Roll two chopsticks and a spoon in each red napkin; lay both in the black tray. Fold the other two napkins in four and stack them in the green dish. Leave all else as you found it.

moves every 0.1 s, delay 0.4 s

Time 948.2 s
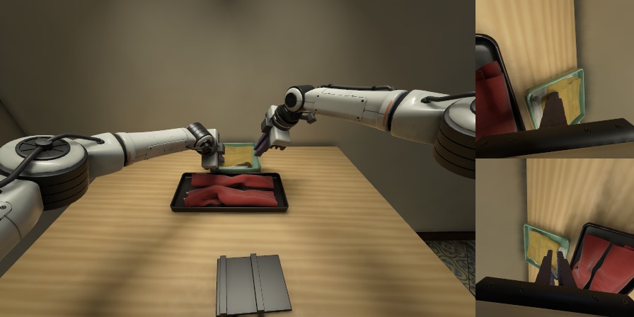C534 R516593393469586541502544410007e572526299 L483609406516575565498435576000e434541301 E500534

R488516505499501499500
R489515504
R491511503
R494506503499500500500
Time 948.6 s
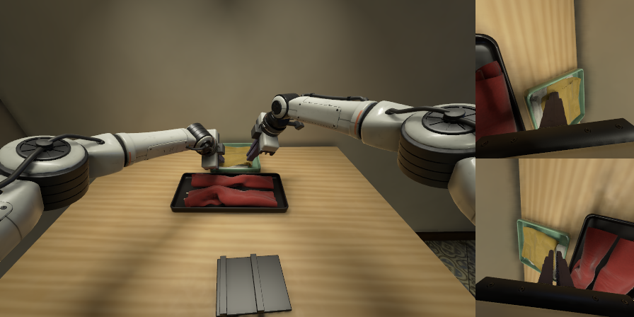C534 R509600394471587539502542409000e563532301 L483610406516575565498435576000e434541301 E500534

R497503502
hold
hold
hold
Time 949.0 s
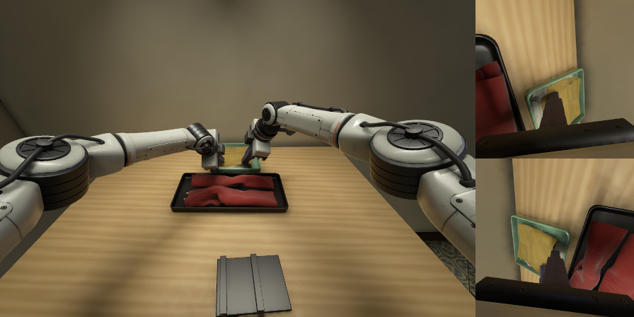C534 R506604395471588539502541409000e556537301 L483610406516575565498435576000e434541301 E500534

hold
hold
R500501502
hold
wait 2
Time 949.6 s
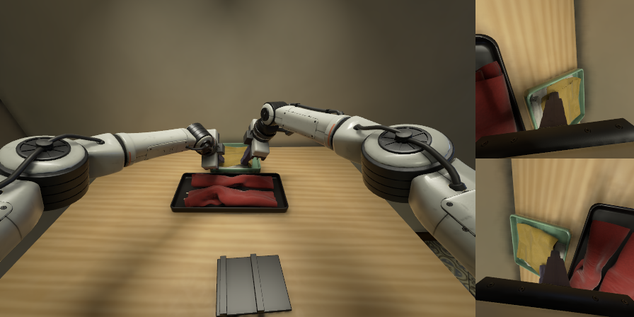C534 R505604395471588538502540409000e555537301 L483610406516575565498435576000e434541301 E500534

hold
R500502501
R500504501
R500504501
R500504501
R500504500
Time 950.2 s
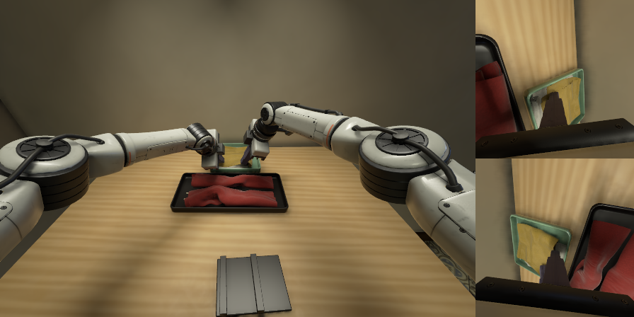C534 R505605395471588538502540409000e555538301 L483610406516575565498435576000e434541301 E500534

R499505500
R500504501
R500504501
R500504501
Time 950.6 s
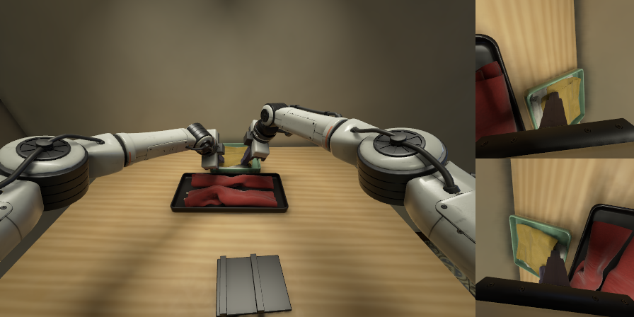C534 R505606395471588538502540409000e554539301 L483610406516575565498435576000e434541301 E500534

R499505501
R499504501
R500504501
R500504500
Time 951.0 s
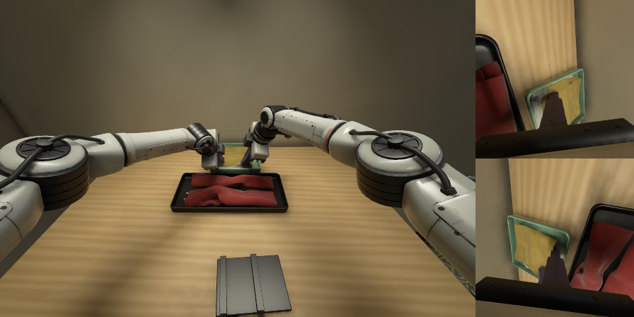C534 R505607395471588538502540409000e554540301 L483610406516575565498435576000e434541301 E500534

R500504500
R500504501
R500505501
R499505501
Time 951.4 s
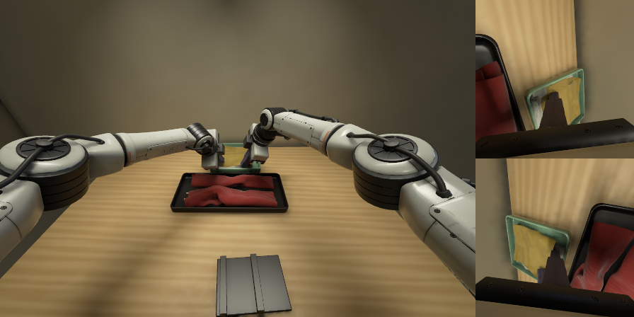C534 R505609396471588538502540409000e553541301 L483610406516575565498435576000e434541301 E500534

R500504501
R500501500 L500501501500500500500
hold
hold
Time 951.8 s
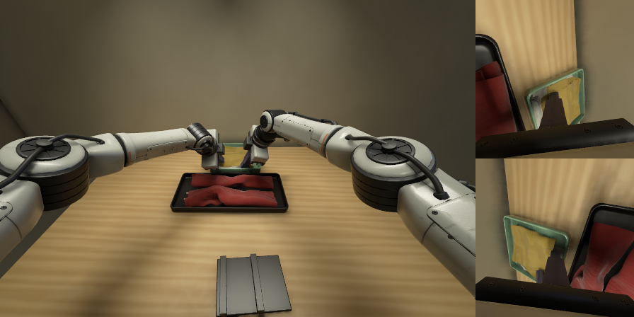C534 R505610396471588538502540409000e553542301 L483610406516575565498435576000e434541301 E500534

hold
hold
hold
hold
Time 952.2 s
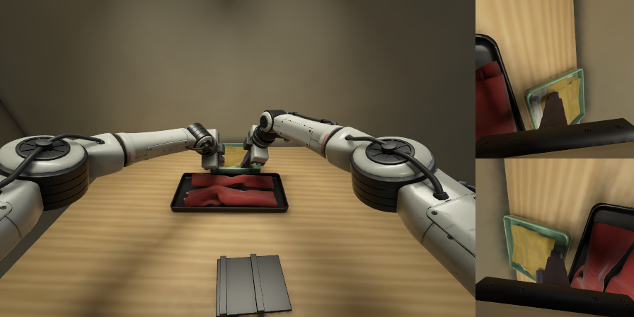C534 R505610396471588538502541409000e553542301 L483609406516574565498434575000e434541301 E500534

hold
R500502500
R500503500
R500505500
hold
R500505500500500499500
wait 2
R501505500
hold
R502506500
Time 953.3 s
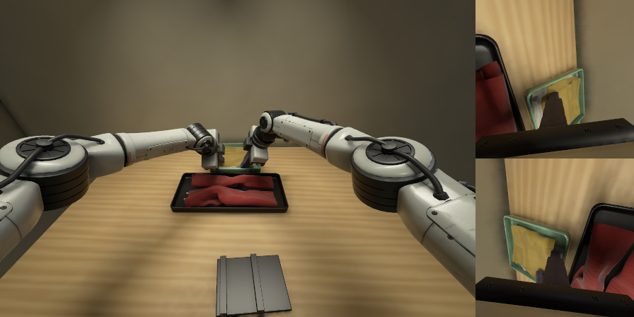C534 R505611396472588539502541409000e553542301 L483609406516574565498434575000e434541301 E500534

R503506500
R504506500
R504506500
R505505500
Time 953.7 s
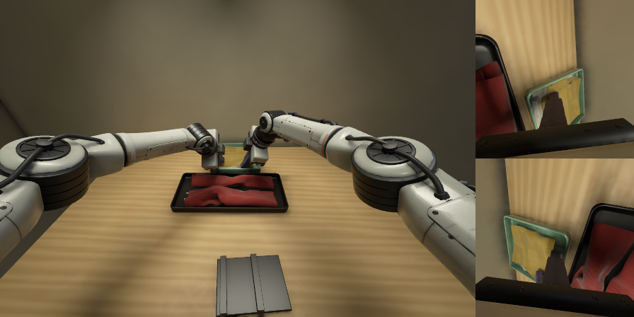C534 R505610396472588539502541409000e553541301 L483609406516574565498434575000e434541301 E500534

R506506500
R506506500
R505505499
R504506499
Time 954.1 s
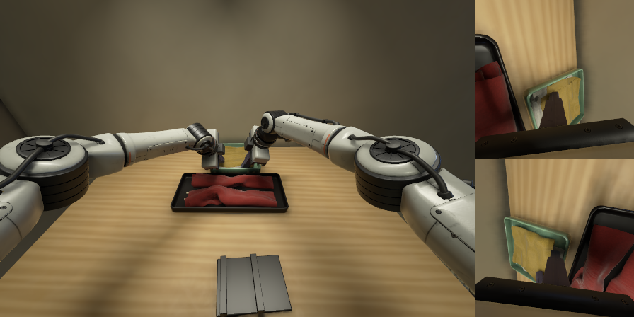C534 R507610396471587539502541409000e555541301 L483609406516574565498434575000e434541301 E500534

R504506500
R504506500
hold
R504506499
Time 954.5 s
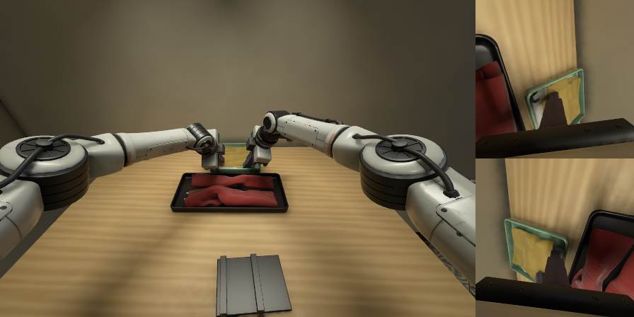C534 R508610396471587539502541409000e557541301 L483609406516574565498434575000e434541301 E500534

hold
hold
hold
hold
